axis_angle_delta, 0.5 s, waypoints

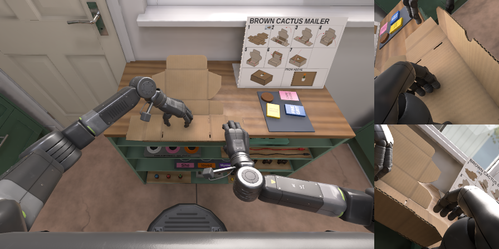R 390 -146 836, 57 0 -82, 82 -1 57, 60, tips 15 10 125, 21 84 126, 4 84 125, -12 85 122, -27 86 110. L 469 40 807, 1 0 -100, 1 100 0, 57, tips 15 -11 124, 21 -82 125, 4 -84 125, -13 -85 122, -28 -87 109. Base. Head 0 55. Camera 71 -1 1399, 56 0 -83, 0 -100 0

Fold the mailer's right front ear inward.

right position: 7.5 3.3 0.9; rotation: 0.00 1.00 0.00 18.2; gripper: 5.9; thumb: 0.0 0.0 0.0; index: 0.0 0.0 0.0; middle: 0.0 0.0 0.0; ring: 0.0 0.0 0.0; little: 0.0 0.1 -0.1
left position: -0.2 0.3 -1.2; rotation: 0.71 0.71 0.05 0.5; gripper: 5.8; thumb: 0.0 0.0 0.1; index: 0.0 -0.1 0.1; middle: 0.0 0.0 0.0; ring: 0.0 0.0 0.0; little: 0.0 0.0 0.0
base: 0.0 0.0 0.0
